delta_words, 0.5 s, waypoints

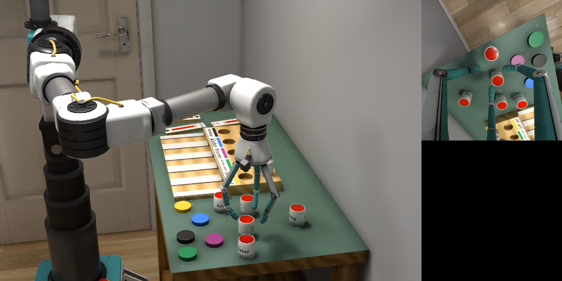R 89 752 1179, 0 100 0, -70 0 72, 59, tips 0 -36 199, 31 18 199, -31 17 199. Base. Camera 842, 0 43 90, 100 1 0

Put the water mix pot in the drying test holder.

R left 10 down 14 near 42 cw 1 close 1t500500500i500500500m500500500
